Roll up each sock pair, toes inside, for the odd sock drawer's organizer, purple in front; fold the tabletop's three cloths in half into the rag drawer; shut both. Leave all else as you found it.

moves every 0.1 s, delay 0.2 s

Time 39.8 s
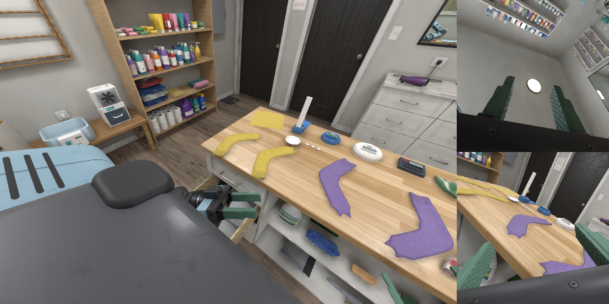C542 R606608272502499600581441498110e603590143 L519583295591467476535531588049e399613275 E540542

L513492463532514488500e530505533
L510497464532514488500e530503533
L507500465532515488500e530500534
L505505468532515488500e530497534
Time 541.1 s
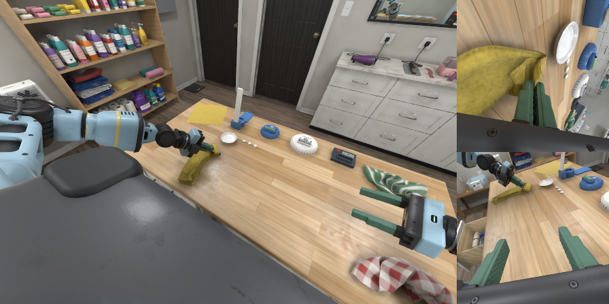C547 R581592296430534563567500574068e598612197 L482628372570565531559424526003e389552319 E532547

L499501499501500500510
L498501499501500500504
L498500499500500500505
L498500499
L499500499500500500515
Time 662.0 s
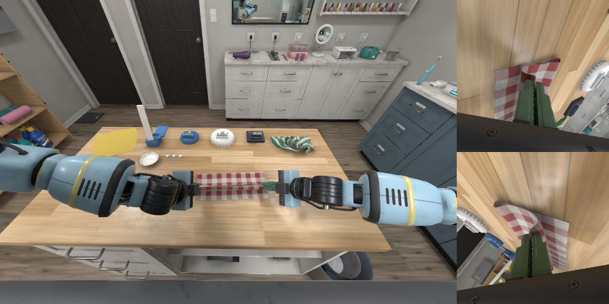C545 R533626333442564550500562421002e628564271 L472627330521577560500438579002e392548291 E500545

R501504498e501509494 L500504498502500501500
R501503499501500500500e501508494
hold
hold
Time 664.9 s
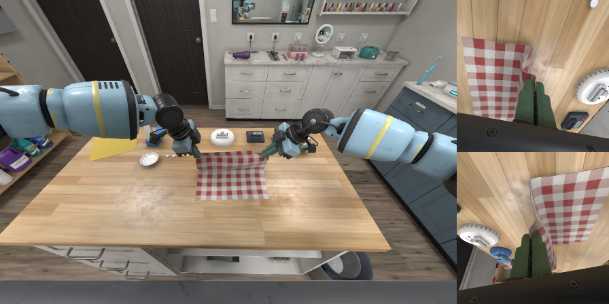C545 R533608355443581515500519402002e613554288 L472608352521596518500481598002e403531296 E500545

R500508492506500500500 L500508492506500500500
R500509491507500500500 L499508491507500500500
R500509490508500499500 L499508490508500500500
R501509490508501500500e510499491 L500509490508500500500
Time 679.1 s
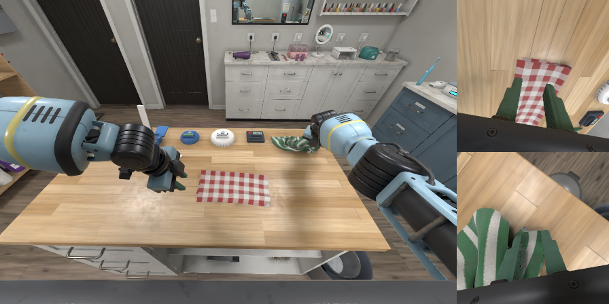C545 R603633393526591532576501436019e579566301 L465607322521595525500474597030e387523285 E500545

Re500502500
R502505498499500500495
R502505498
R502505499500500500497e499502499
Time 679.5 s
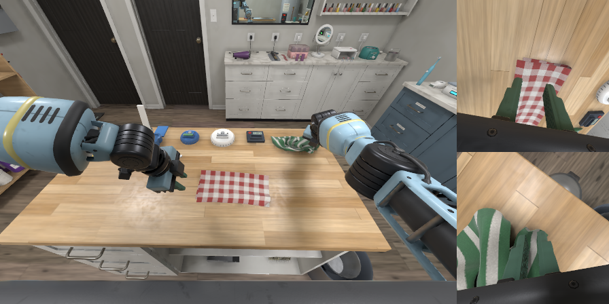C545 R603633393526591532577500436009e579566301 L465607321521595525500474597030e387523284 E500545

hold
R502505498
R502505498499500500495
hold
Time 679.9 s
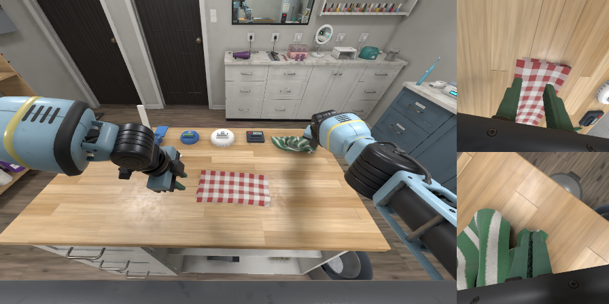C545 R603633393526591532577501436003e579566301 L465607322521595525500474597030e387523284 E500545

hold
R501505496
R501505492498501501500
R501506486496501503500
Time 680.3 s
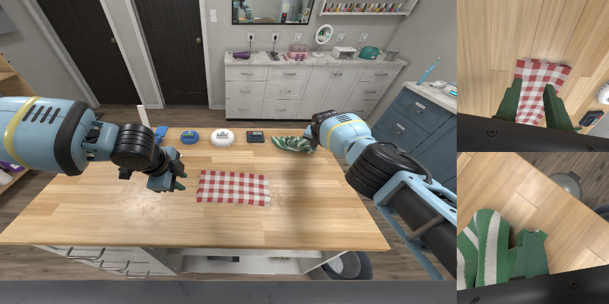C545 R604633393526591532577501436000e579566301 L465607321521595525500474597030e387523284 E500545

R500506481495502504500
R499506478495502505500
R499506476495502505500
R499506475494502505500
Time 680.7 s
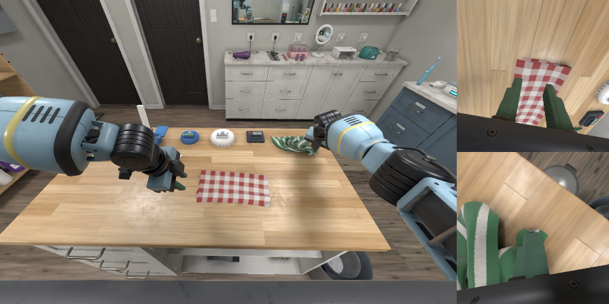C545 R603633387523593528575501434000e591567297 L465607321521595525500474597030e387523284 E500545

R499506475494502505500
R499506476494502505500
R499506476494502505500e517499490
R499506476494502505500e516499490
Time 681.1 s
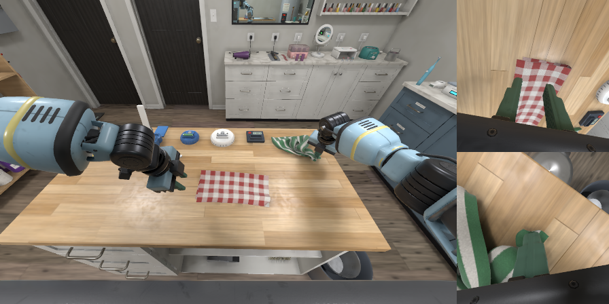C545 R602633377516597520573502432000e605568291 L465607321521595525500474597030e387523284 E500545

R499506475493503505500e516501489
R499506475493503505500e515502489
R499506475494502505500
R499506476494502505500
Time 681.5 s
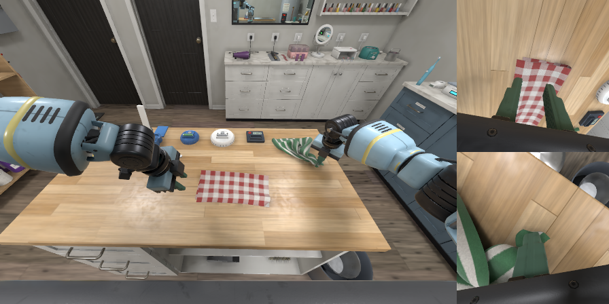C545 R602633367510599512570502429000e612567286 L465607321521595525500475597030e387523284 E500545

R499506476494502504500
R499506477494502504500
R499506478494502504500
R499506482495501503500
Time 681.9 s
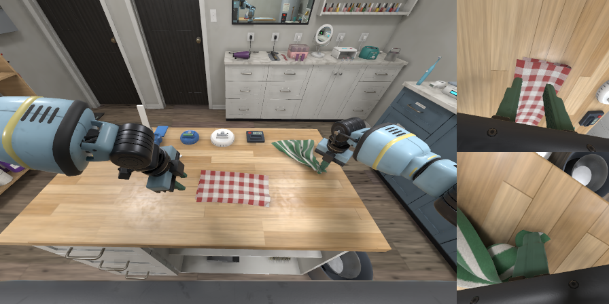C545 R601633358503600505568501427000e617567282 L465607321521595525500474597030e387523284 E500545

R500505487
R500505492498500501500
hold
hold
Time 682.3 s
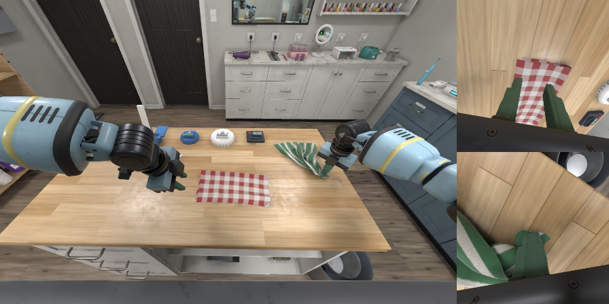C545 R600633353500600501567501426000e620567279 L465607321521595525500474597030e387523284 E500545

E498500
E481503
E455507
E431511
E425511
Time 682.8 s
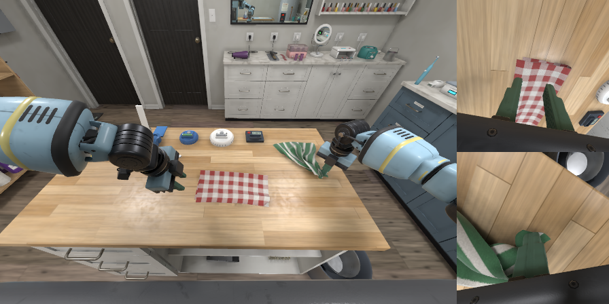C545 R598633355499600501568501427000e619567281 L464607321520595525499474597030e386523282 E499545

E442509
R501505498499500499500
hold
hold
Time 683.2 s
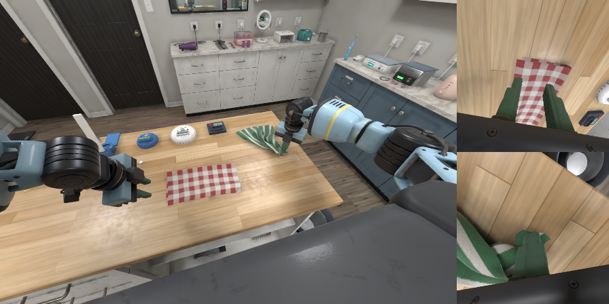C548 R556632379499600501587501451000e598566315 L438606306512595530470474592030e375522246 E482548

hold
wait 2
R502501498
R502497498499500499510
R502489500500500500506
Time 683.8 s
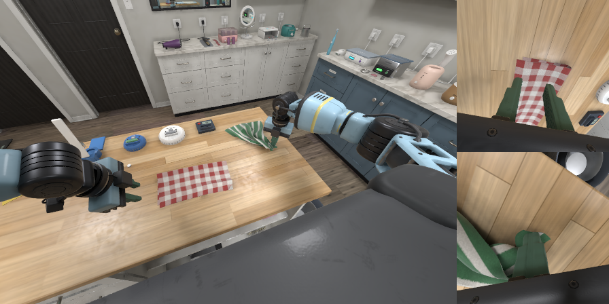C548 R552632381500600501588501453000e595566318 L436606304511595531467474591030e375522243 E480548

R501481502500500500513
R499477503
R496477505500500500512
R495477506
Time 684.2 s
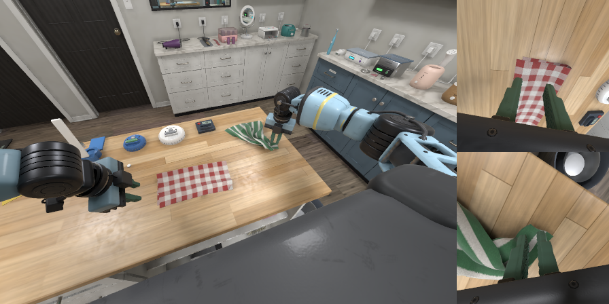C548 R552625381500600500588500453013e596563318 L436605304511595531467474591030e375522242 E480548

R495477506500500500505
R496482505
R497488504
hold
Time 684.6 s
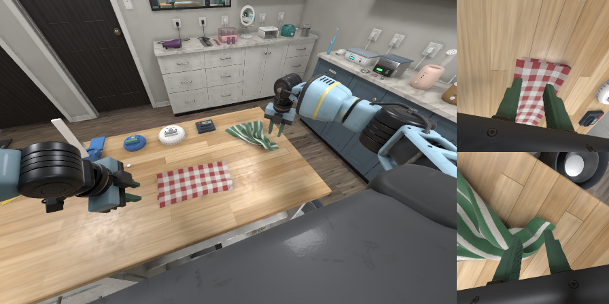C548 R550616383500600501588500453030e594560320 L436605304511595531467474591030e375522242 E480548

R500499500
hold
hold
hold
hold
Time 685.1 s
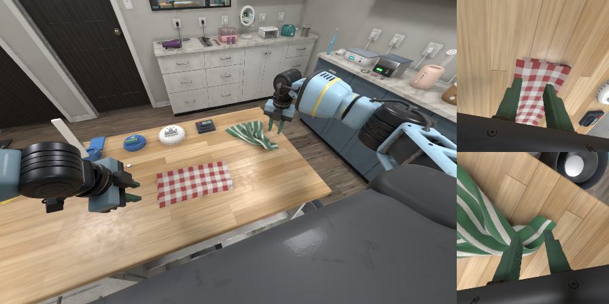C548 R550614384500600501588500453030e593559320 L436605304511595531467474591030e375522242 E480548

R500502500500503500503
R501504499500506500508
R501506497500510500500
R501508496500514500507
R501510496500516500500
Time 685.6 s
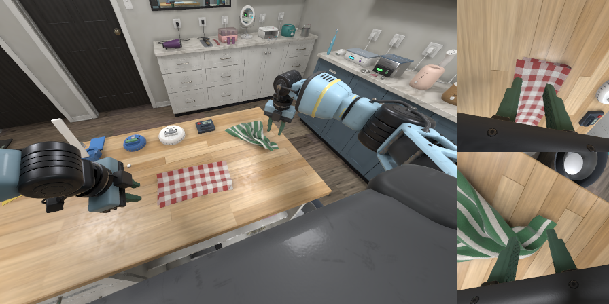C548 R550616383500600500584500445038e594560320 L436606304511595531467474591030e375522242 E480548

R502511495500517500507
R502511495500518500500
R502510495500518500506
R502510495500518500500
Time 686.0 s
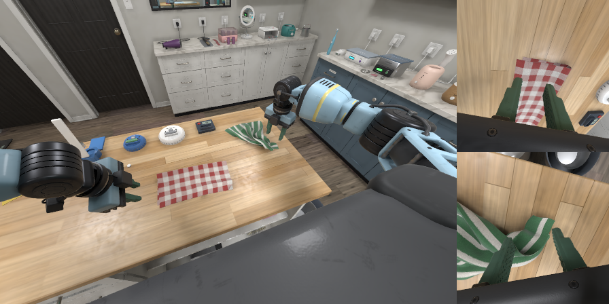C548 R551620381500600500567500426052e595562319 L436606304511595531467474591030e375522242 E480548

R502510495500518500506
R502511496500517500500
R502511496500514500500
R501511497500510500500
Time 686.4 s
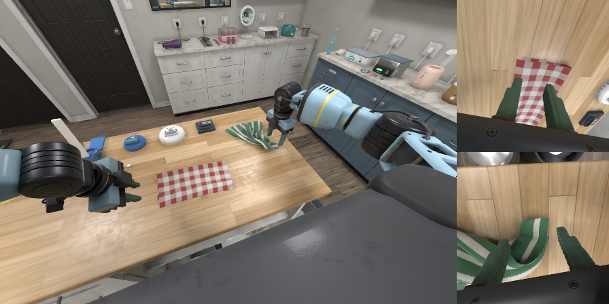C548 R552624380500600500547500412064e597564318 L436606304511595531467474591030e375522242 E480548

R500511498500507500500
R500512499
R500511500500501500503
R500511500
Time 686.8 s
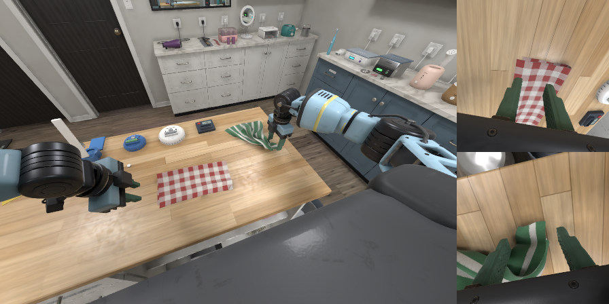C548 R552629378500600500534500406064e597566317 L436606304511595531467474591030e375522242 E480548

R500510499
R500507500
R500505500
hold
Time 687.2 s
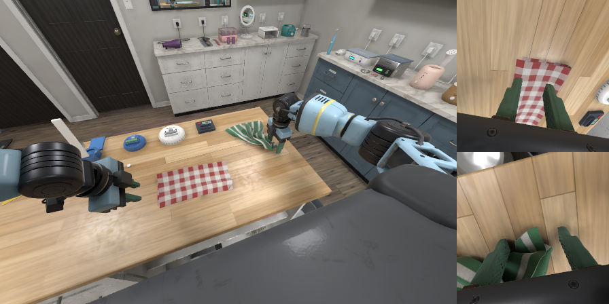C548 R552633379500600500534500406066e596568317 L436605304511595531467474591030e375522243 E480548

R501504500500500499486
hold
R501504501499500500476
R502504501
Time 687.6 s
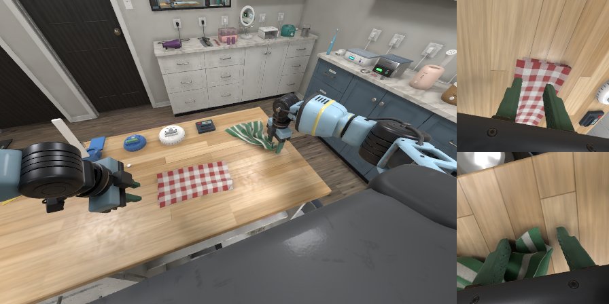C548 R552633378500600501534501406053e597568317 L436606304511595531467474591030e375522243 E480548

R502504499500500499490
R503504499500500499490
R503504499499500500490
R503504500499500500490
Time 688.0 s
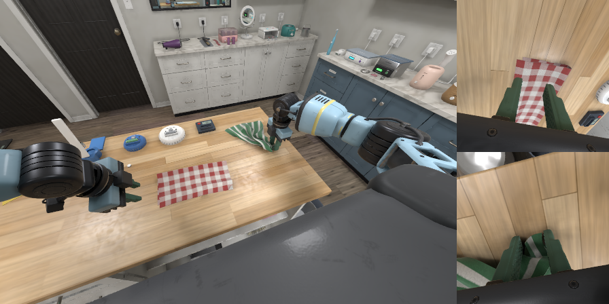C548 R552633379500600501534501406030e597568317 L436606304511595531467474591030e375522243 E480548

R502504501500500499490
R503504500500500499490
R503504500500500499493
R503504500500500499494
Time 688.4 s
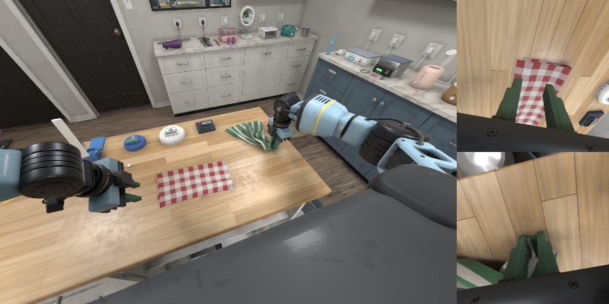C548 R553633379499600501534501406012e597568317 L436606304511595531467474591030e375522243 E480548

R502504500500500499495
R502504500499500499495
hold
hold
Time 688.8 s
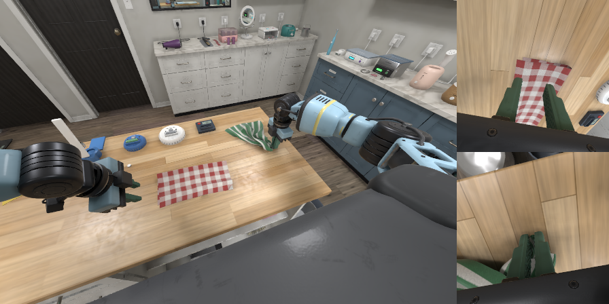C548 R553633379499600500534500406006e597568317 L436606304511595531467474591030e375522243 E480548

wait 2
R502501500500499499500
R501497500
R499489501500498500500
R496481501500497500500
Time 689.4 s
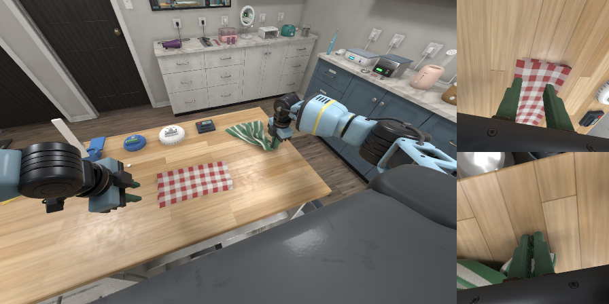C548 R553633379500600500535500406006e597568316 L436606304511595531467474591030e375522242 E480548

R495476501500496500500
R495473501500496500500
R494470500500496500500
R493469499499495500500
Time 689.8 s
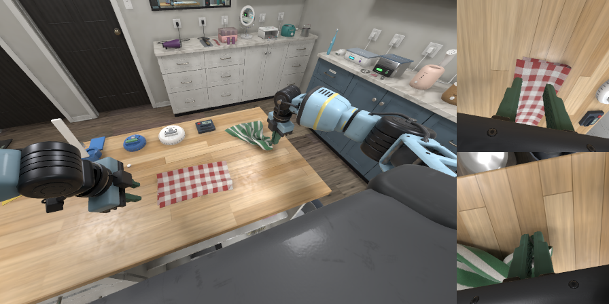C548 R552624379500600500539500408006e597565317 L436605304511595531467474591030e375522242 E480548

R492467497499493500500
R490466496500492500500
R490464495500491500500e500483503
R490463494500490501500
